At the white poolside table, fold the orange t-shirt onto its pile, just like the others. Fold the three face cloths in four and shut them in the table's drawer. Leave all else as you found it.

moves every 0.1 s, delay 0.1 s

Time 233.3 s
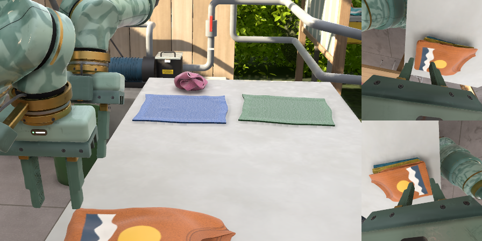C520 R462578390501599514400500506040e396547367 L466577425498595469600500494040e479521514

hold
hold
R500500501
hold
B500501500
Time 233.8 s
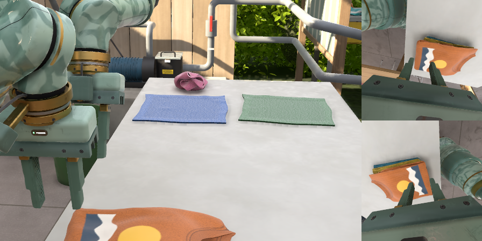C520 R463579390501599514400500506040e396547367 L466578425498595469600500494040e479521514

B500503501
B499506502
B499510502
B498514503
B498517504
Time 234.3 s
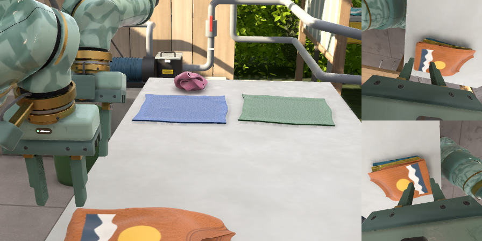C520 R463579393501599514400500506040e397547370 L467578428498595469600500495040e480521516

B497520505
B497524505
B497527506
B497530507
B496532508
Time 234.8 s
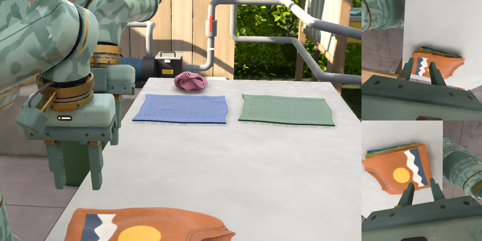C520 R467579405501599514400500504040e401547381 L469577440499595469600500496040e481521529

B495535508
B495538509
B495541509
B495543510
B494545510
